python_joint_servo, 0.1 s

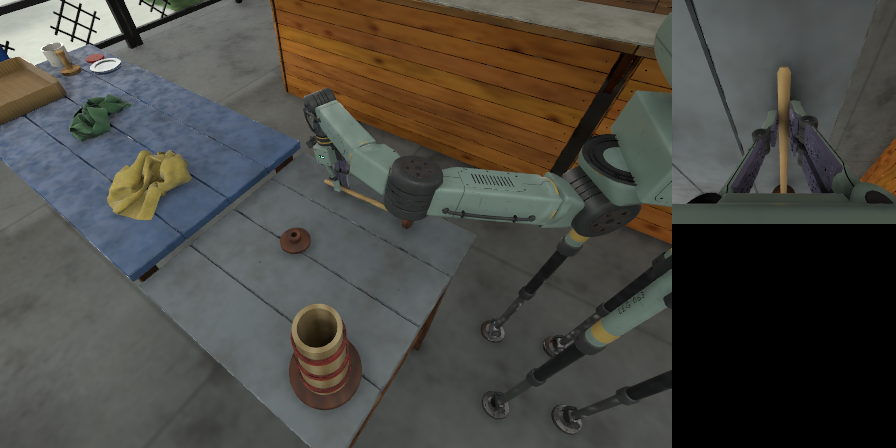R joints -21 99 96 73 74 98 -29, 777 -145 31, -19 9 -98, -39 -92 -1, 13. Torso joints 558. Base. Camera 583 559 736, 18 -61 -77, -97 -25 -4
arm.servo_j([-0.359, 1.721, 1.679, 1.269, 1.298, 1.704, -0.499])
arm.gripper.move(0.013)
torso.move(0.558)
base.move(0.000, 0.000, 0.000)

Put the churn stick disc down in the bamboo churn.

arm.servo_j([-0.438, 1.778, 1.632, 1.354, 1.276, 1.698, -0.556])
arm.gripper.move(0.007)
